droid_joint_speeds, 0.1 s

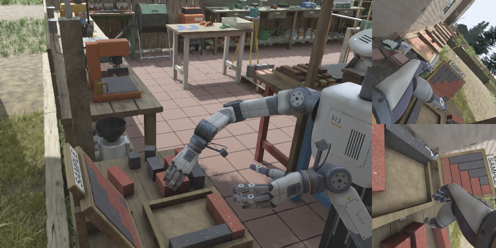R joints 20 62 -24 113 46 -59 -8, 550 -360 132, 26 -32 -91, 81 59 2, 60, tips 15 9 124, 21 85 125, 4 84 125, -12 85 122, -27 87 110. L joints 34 15 -31 127 11 -67 109, 561 -4 378, 43 -89 -16, -90 -44 3, 96, tips 15 12 123, 21 -106 124, 4 -106 125, -13 -107 122, -28 -104 102. Torso joints 781. Base. Camera 1086 492 887, -49 -74 -45, -84 54 4

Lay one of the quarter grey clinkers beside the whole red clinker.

[-0.45, 0.39, 0.36, -0.09, -0.11, 0.14, 0.57, 0.37, 0.000, 0.000, 0.000, 0.000, 0.000, 0.000, 0.000, 0.000, 0.000, 0.000, 0.000, 0.000, 0.000, 0.000, 0.000, 0.00, 0.00, 0.00, 0.01, -0.01, -0.01, 0.00, 0.00, 0.000, 0.000, 0.000, 0.000, 0.000, 0.000, 0.000, 0.000, 0.000, 0.000, 0.000, 0.000, 0.000, 0.000, 0.000, 0.000, 0.000, 0.000, 0.00]
